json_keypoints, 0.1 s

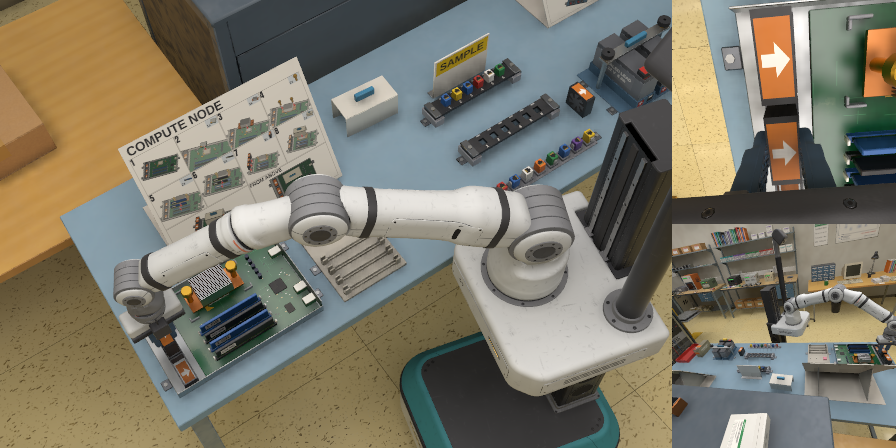R 761 -154 55, 0 0 -100, -97 -25 0, 24. Base. Camera 578 657 1558, -13 -52 -84, -94 33 -6
{"arm": {"points": [761.4, -154.0, 174.6, 782.5, -148.9, 54.5, 739.8, -159.7, 54.6]}, "base": [0.0, 0.0, 0.000]}

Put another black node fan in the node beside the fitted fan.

{"arm": {"points": [762.0, -153.7, 178.2, 778.5, -149.9, 58.1, 744.5, -158.6, 58.3]}, "base": [0.2, 0.0, 0.000]}
